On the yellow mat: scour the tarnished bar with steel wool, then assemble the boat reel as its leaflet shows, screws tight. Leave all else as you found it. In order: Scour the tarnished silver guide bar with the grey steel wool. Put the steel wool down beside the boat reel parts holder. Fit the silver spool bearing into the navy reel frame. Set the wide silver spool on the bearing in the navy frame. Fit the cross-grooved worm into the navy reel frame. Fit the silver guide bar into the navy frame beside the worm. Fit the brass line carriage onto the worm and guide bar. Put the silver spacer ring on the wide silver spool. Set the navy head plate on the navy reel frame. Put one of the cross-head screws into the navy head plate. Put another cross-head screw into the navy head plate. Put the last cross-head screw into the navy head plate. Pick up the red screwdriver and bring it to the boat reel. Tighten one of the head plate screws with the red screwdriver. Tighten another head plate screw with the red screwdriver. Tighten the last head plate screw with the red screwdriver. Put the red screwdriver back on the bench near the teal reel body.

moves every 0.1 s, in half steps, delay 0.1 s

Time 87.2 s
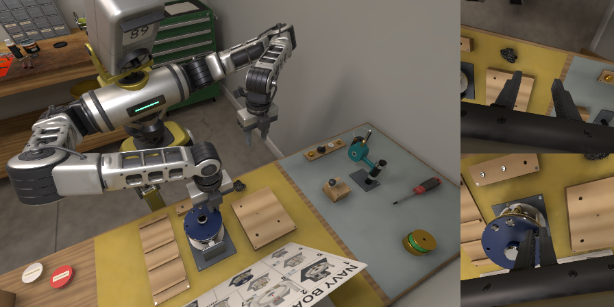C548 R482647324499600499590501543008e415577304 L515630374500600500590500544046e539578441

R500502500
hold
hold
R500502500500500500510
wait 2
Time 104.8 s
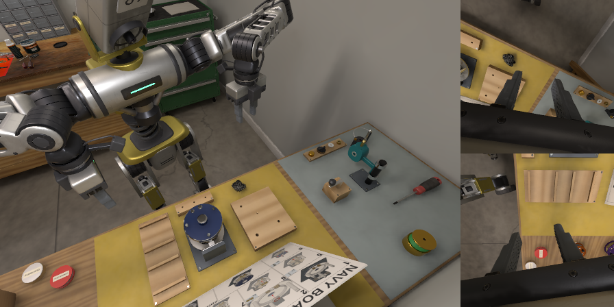C548 R423614315500600500564500424050e351556301 L508614387500600500576500564046e536562452

B500500555
B500500561
B500500567
L500500500500498500500 B500500572
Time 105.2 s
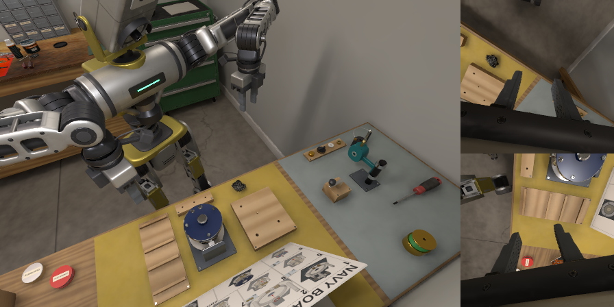C548 R439614318500600500576500435050e369556292 L510614403500600500565500576046e527562470

B500500576
L500500502 B500500579
B500500582
B500500584
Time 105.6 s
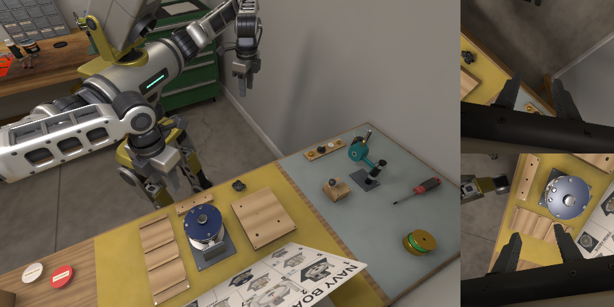C548 R458614325500600500589500454050e396556284 L509614424500600500545500589046e510562493

B500500584
B500500584
B500500583
B500500582
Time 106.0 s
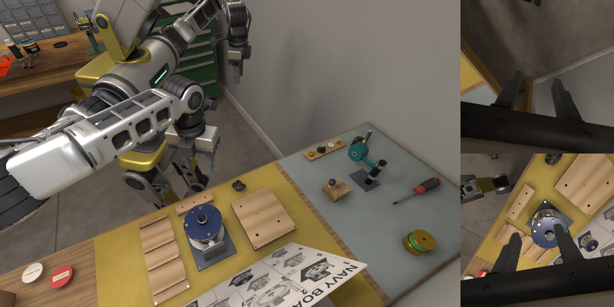C548 R478614338500600500598500478050e427556283 L501614447500600500521500598046e486562514

B500500579
B500500575
B500500571
B500500566
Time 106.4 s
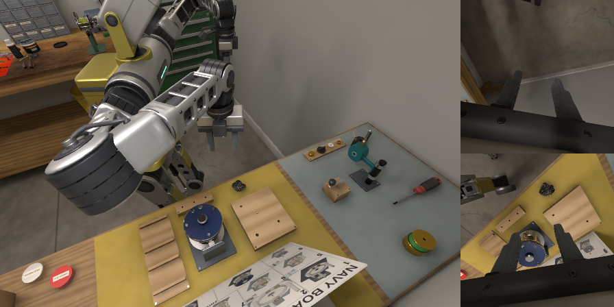C548 R492614354500600500600500501050e456556289 L490614465500600500498500600046e459562527

B500500561
B500500554
B500500547
L502500498 B500500540
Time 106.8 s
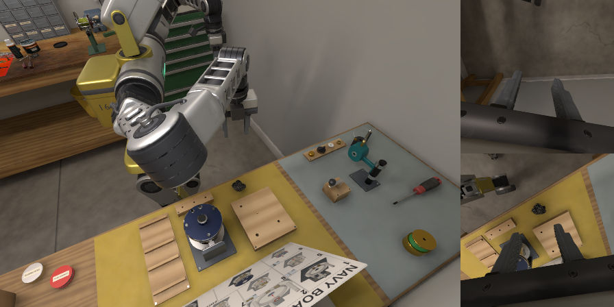C548 R500614368500600500598500518050e477556298 L479614477500600500481500598046e436562533

B500500532
B500500524
B500500516
R500500498 L500500500500502500500
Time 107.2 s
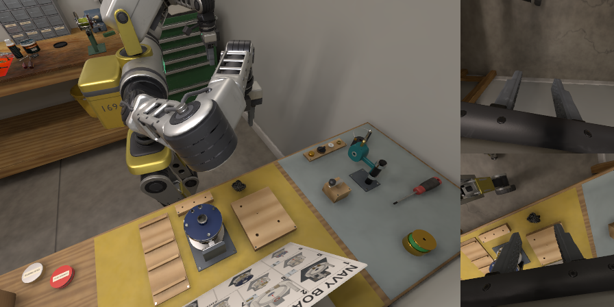C548 R503614376500600500596500527050e488556305 L473614482500600500472500596046e424562534

B504500501
B513500499
B524500500
B535500500
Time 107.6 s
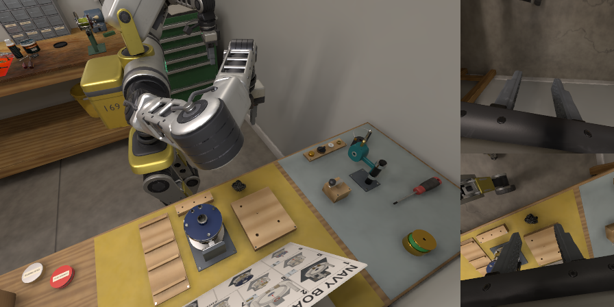C548 R506614376501600500596500528050e491556306 L475614483500600500472500596046e425562535

L504500500 B544500500
B552500500
B559500500
B564500500
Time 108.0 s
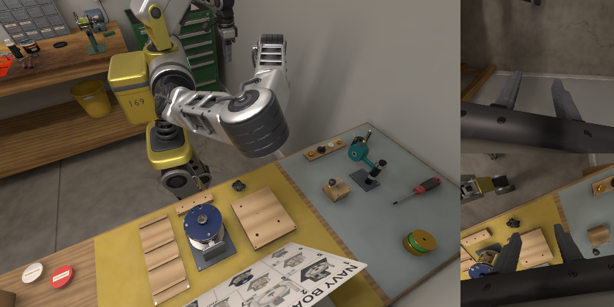C548 R525614382500600500596500528050e508556311 L494614489500600500472500596046e442562540

B567500500
R500500500 B569500500
B568500500
B566500500
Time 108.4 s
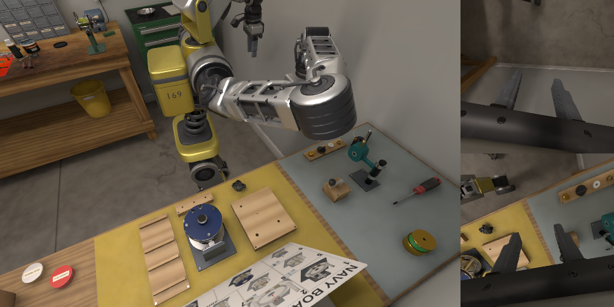C548 R553614390500600500596500528050e535556319 L522614497500600500472500596046e469562548

B562500500
B557500499
B550500499
B541500500
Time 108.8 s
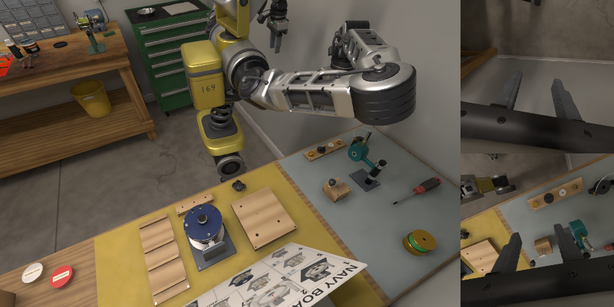C548 R578614398500600500596500527050e561556326 L547614504500600500473500596046e495562556

B531500500
B521500500
B510500500
hold
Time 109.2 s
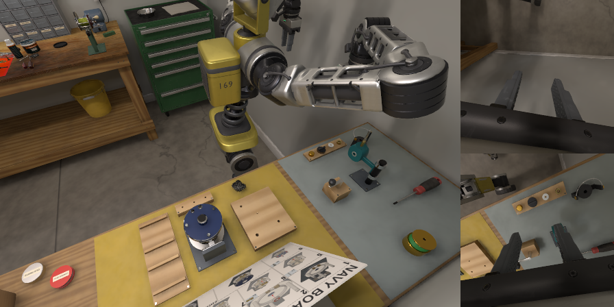C548 R590614401500600500596500527050e574556330 L559614508500600500473500596046e509562560

hold
hold
hold
hold
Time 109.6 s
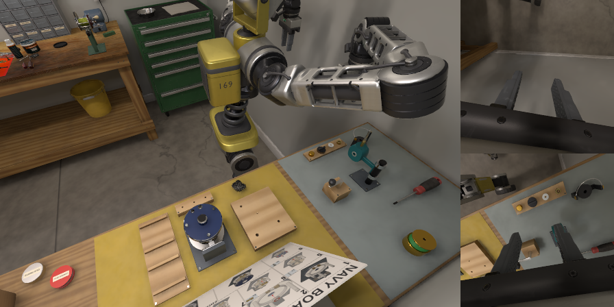C548 R589614401500600500596500527050e575556330 L559614508500600500473500596046e509562560

hold
R509496487500506500500
R525490470500516500500
R541482448502526500500
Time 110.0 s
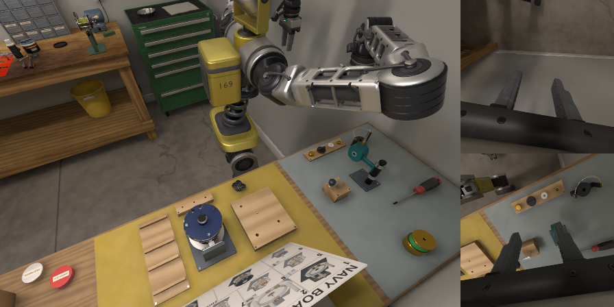C548 R591614399500600500597500524050e574556330 L559614508500600500472500596046e509562560

R555478433502534500500
R562480426502538500500
R566484424500540500500
R570490425500540500500e482520482
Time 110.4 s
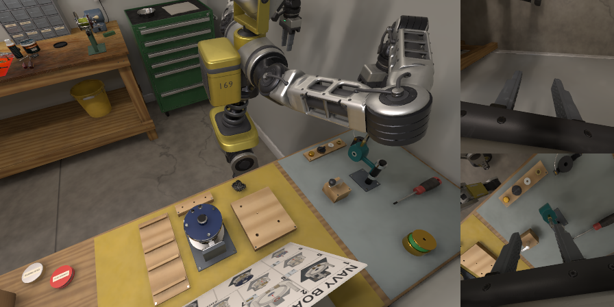C548 R603609385500600502600500499050e569564322 L559614508500600500472500596046e509562560

R572496425500540500500e487512489
R574502427500538498500
R575510431500538498500
R577522435500540500500
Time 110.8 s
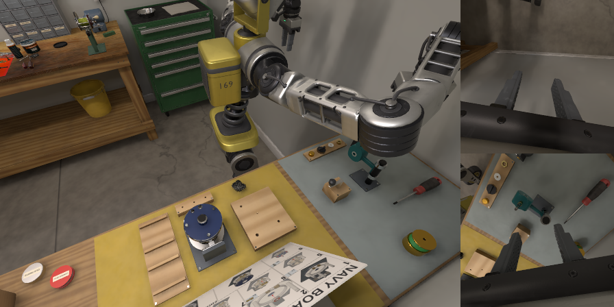C548 R618609369500600503596500471050e566568319 L559614508500600500472500596046e509562560

R576532439500540500500
R576544447500540498500
R575552455500540496500e529512515
R574562463498540496500e534516520
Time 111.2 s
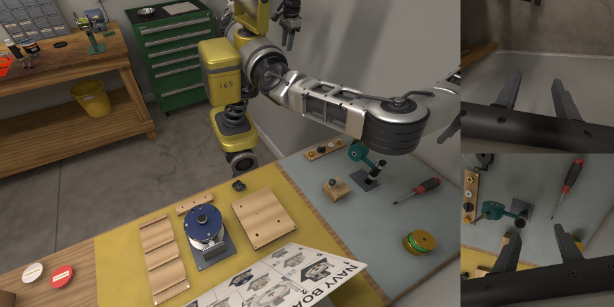C548 R633616357501600504583501444050e569569321 L559614508500600500472500596046e509562560

R569572471500540498500
R566580483500540498500
R561584490500540496500
R555588497500538496500
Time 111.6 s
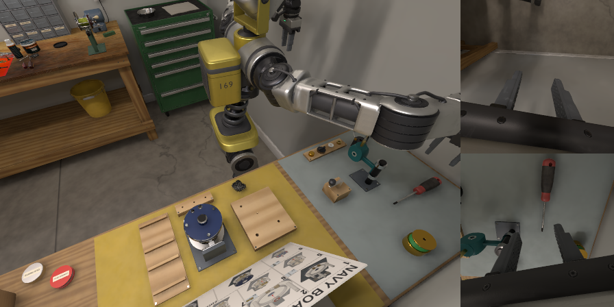C548 R647632351503600503563501423050e577571326 L559614508500600500472500596046e509562560

R548586501500536496500
R538570504500530498500
R525548507500520498500
R514524505500510498500
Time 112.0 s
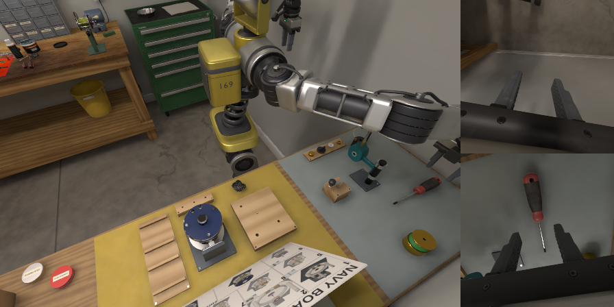C548 R656648351504600502543500410050e585576333 L559614508500600500472500596046e509562560

hold
hold
hold
R500518500
R500536500
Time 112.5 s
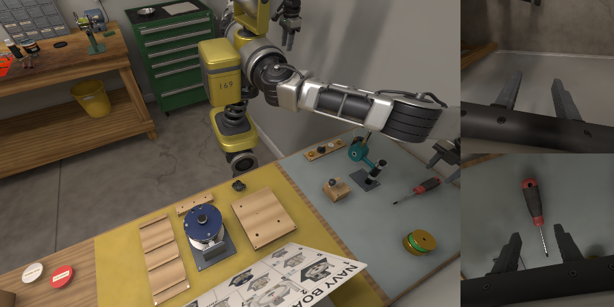C548 R657650351505600502540500409050e586577334 L559614508500600500472500596046e509562560

R500558500500498500500
R500570500
R498572500500498502500
R500562500
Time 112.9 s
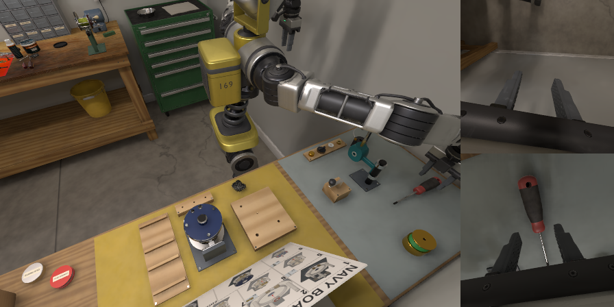C548 R657661351505600502541500409050e588581336 L559614508500600500472500596046e509562560

R500550500
R500540500
R500528500
R500520500
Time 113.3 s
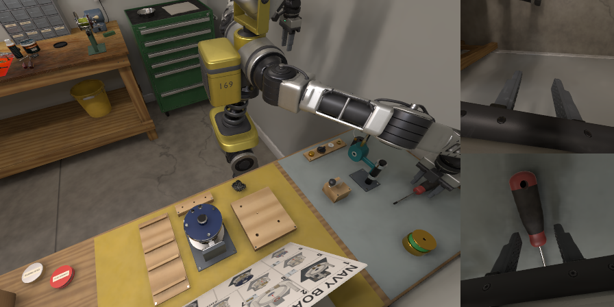C548 R657672351504600502542501409050e590587339 L559614508500600500472500596046e509562560

R500510500
hold
hold
R500500500500500500460
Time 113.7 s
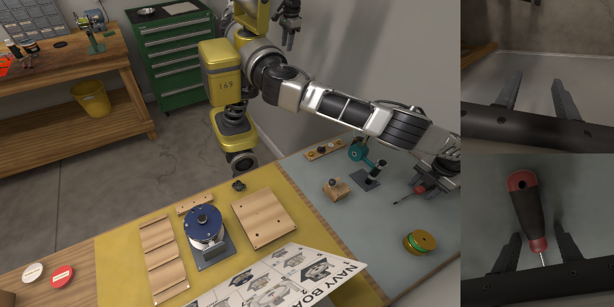C548 R657675351504600502542501409050e591588340 L559614508500600500472500596046e509562560

R500500500500500500460
R500500500500500500462
hold
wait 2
R500488500
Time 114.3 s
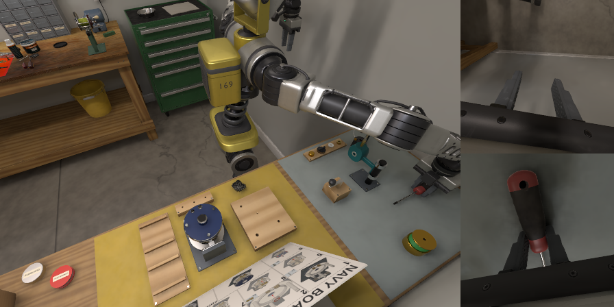C548 R657675352504600502542500409027e591588340 L559614508500600500472500596046e509562560

R500474500
R500450498
R498428500
R500412500
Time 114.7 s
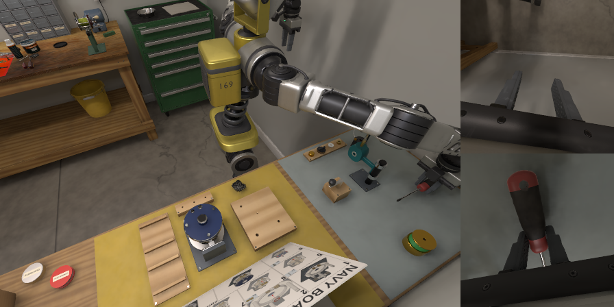C548 R657667351504600502542500409027e590586338 L559614508500600500472500596046e509562560

R496406500500496500500
R488404499500488500500
R476404500500478502500
R462404502498468502500
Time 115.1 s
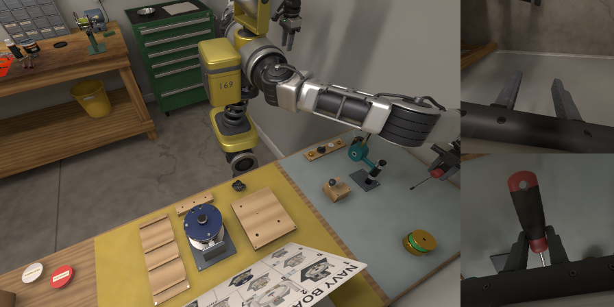C548 R656647351505600503547500412027e585578333 L559614508500600500472500596046e509562560

R451404505498460502500
R444408513500458502500
R438412518500458502500e463480472
R433420527498458502500
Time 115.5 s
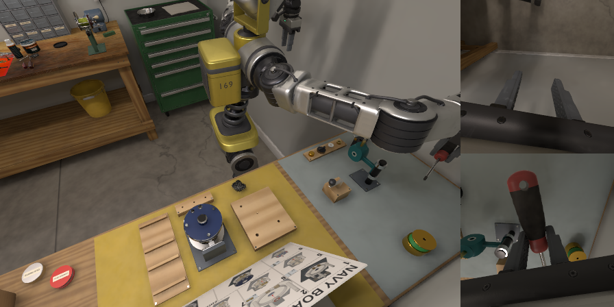C548 R645627353504600503570500429027e577573326 L559614508500600500472500596046e509562560

R428428537498458504500
R423442547500456504500
R420452554500456504500
R417466562500458502500
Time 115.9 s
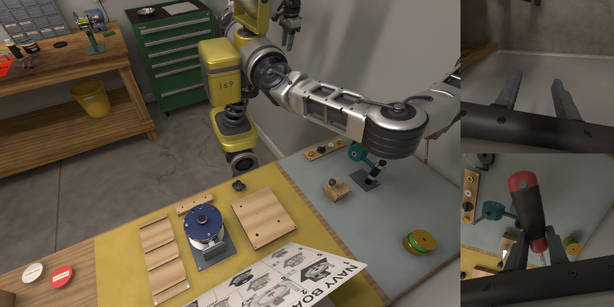C548 R630613361502600502589499454027e570571321 L559614508500600500472500596046e509562560

R417476570500458502500
R418488574498456502500
R420498576498456502500
R422508579500458502500e513482513
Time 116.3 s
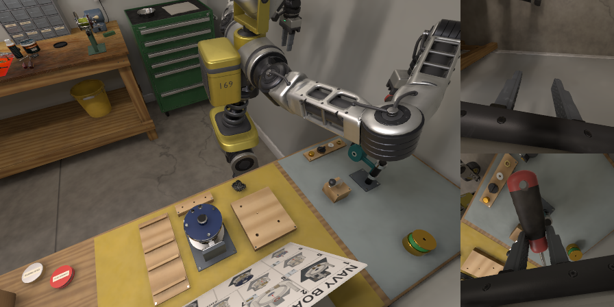C548 R612608376502600501599499483027e568571320 L559614508500600500472500596046e509562560

R424516581500458504500e520474520
R428520581500458502500e527472527
R432524578500460502500e533470533
R445522563500468502500
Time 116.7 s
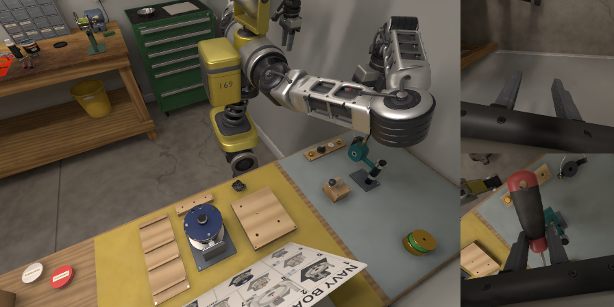C548 R597612392501600500599499514027e572566324 L559614508500600500472500596046e509562560

R461518544500478502500
R479510524502488502500
hold
hold
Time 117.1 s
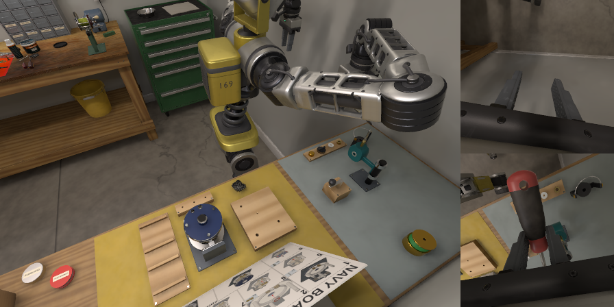C548 R590615400500600500596500527027e577562329 L559614508500600500472500596046e509562560

hold
B497500500
B490500500
B479500500
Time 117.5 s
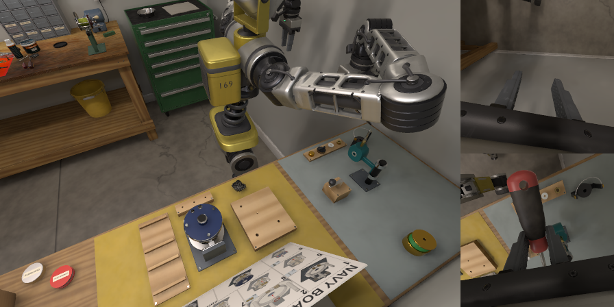C548 R590615400500600500596500527027e577563329 L558614507500600500472500596046e509562560

B468500500
B458500500
B450500500
B443500500
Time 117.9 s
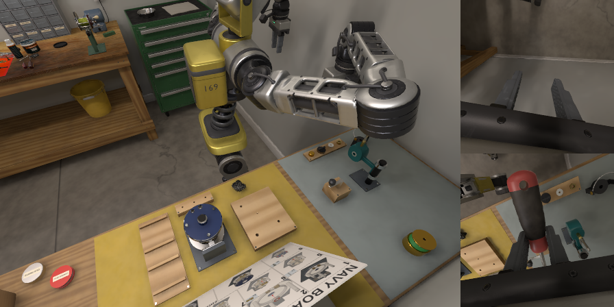C548 R576615396500600500596500527027e565563325 L544614503500600500472500596046e497562556

B437500500
B433500500
B432500499
B432500499
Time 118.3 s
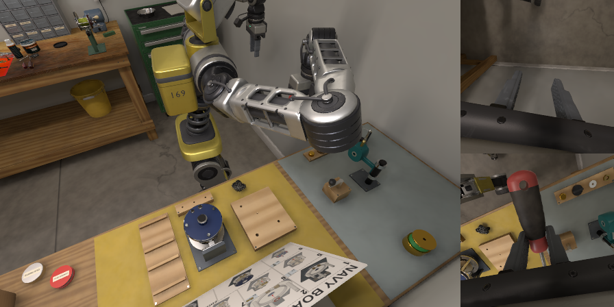C548 R549615388500600500596500527027e540563318 L518614496500600500473500596046e472562549

B434500500
B437500500
B442500500
B449500500
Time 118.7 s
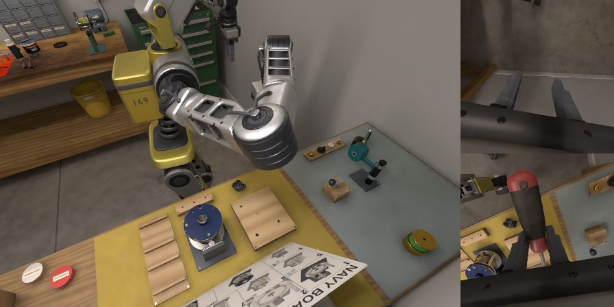C548 R522615380500600500596500527027e512563310 L491614488500600500473500596046e445562541

B458500500
B468500500
B478500500
B489500500
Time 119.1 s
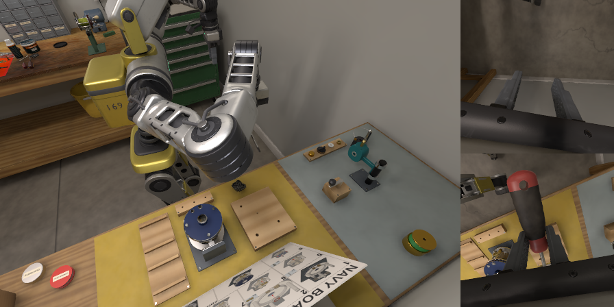C548 R506614375500600500596500527027e494563305 L475614483500600500473500596046e427562536

B497500497
B500500492
B500500483
B500500474
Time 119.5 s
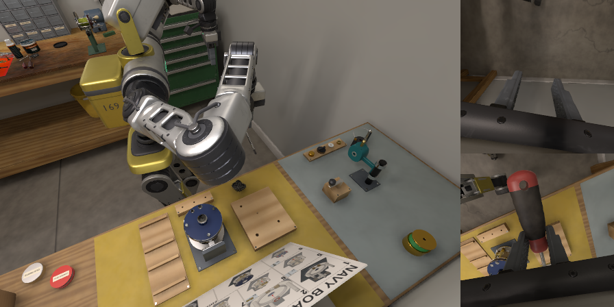C548 R505615374500600500597500526027e490563303 L475614482500600500474500597046e425562535

R498500498 B500500466
R500500498 L502500498 B500500458
B499500451
B499500444
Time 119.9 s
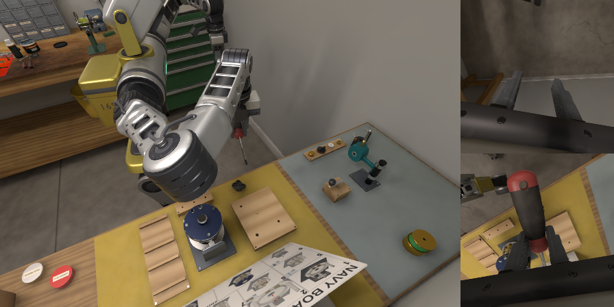C548 R500615364500600500599500515027e480563297 L483614475500600500485500599046e438562533

B500500438
B500500432
B500500427
B500500423
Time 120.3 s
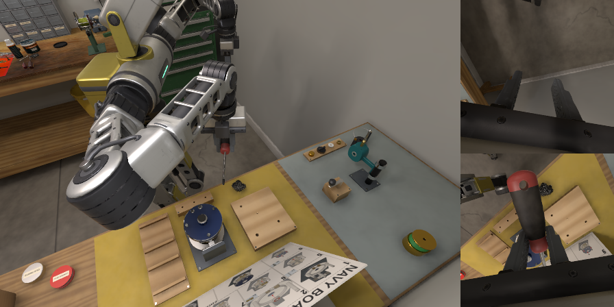C548 R490615349500600500600500496027e459563287 L494614461500600500504500600046e460561528

R498500498 B500500420
B500500418
B500500417
B500500416
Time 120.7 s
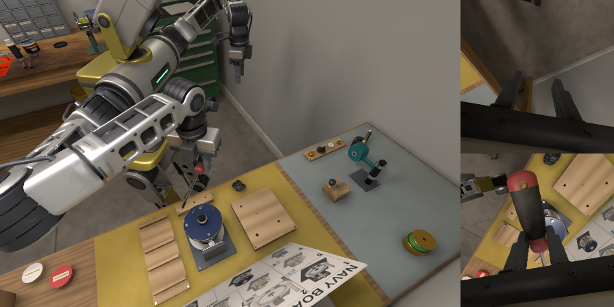C548 R474615333500600500596500472027e429563281 L505614442500600500527500596046e487561514

L500500500 B500500416
B500500418
B500500420
L500500500 B500500423
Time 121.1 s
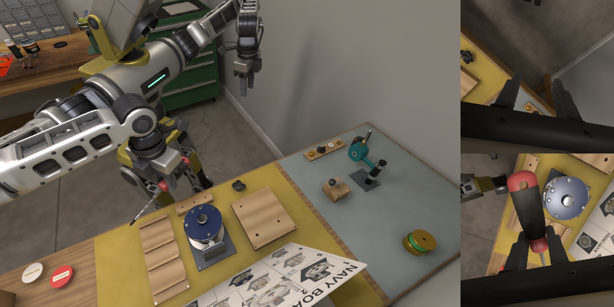C548 R454615322500600500586500450027e397563282 L510614419500600500550500587046e511561494

B500500427
B500500431
B500500437
B500500443
